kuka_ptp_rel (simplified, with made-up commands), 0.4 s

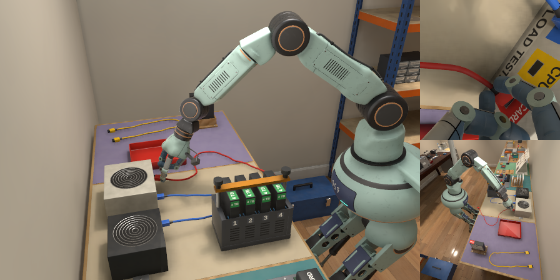R joints 13 38 89 27 20 -39, 629 -120 56, 44 2 -90, 89 4 44, 17, tips 0 29 102, 16 4 149, -2 -3 143. Torso joints 239. Base. Camera 689 897 757, -18 -85 -49, -98 22 -2

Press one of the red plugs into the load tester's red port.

PTP_REL {A1 0.02, A2 0.10, A3 -0.15, A4 -0.05, A5 0.08, A6 0.05}
GRIP(23.3)
SET_index({index_x -2.0, index_y 0.4, index_z -0.7})
SET_middle({middle_x -0.4, middle_y 12.7, middle_z -1.0})
